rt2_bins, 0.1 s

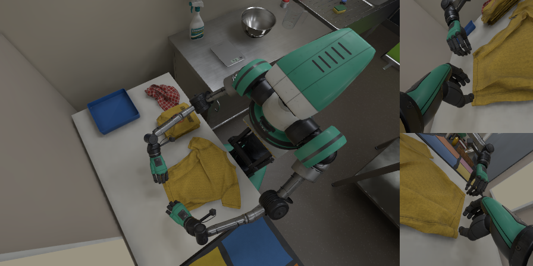R 599 -118 880, 18 23 -96, 14 96 26, 30, tips 15 24 125, 21 69 125, 4 69 125, -12 70 121, -27 71 109. L 620 63 873, 17 -24 -96, -14 96 -26, 29, tips 15 -25 125, 21 -69 125, 4 -69 125, -12 -69 122, -28 -72 109. Base. Camera 613 160 1916, -28 -34 -90, -83 55 5

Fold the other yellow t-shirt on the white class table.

0 128 130 125 133 127 129 177 128 128 128 128 128 128 128 128 128 128 128 128 128 128 128 129 126 126 122 127 126 177 128 128 128 128 128 128 128 128 128 128 128 128 128 128 128 128 128 128
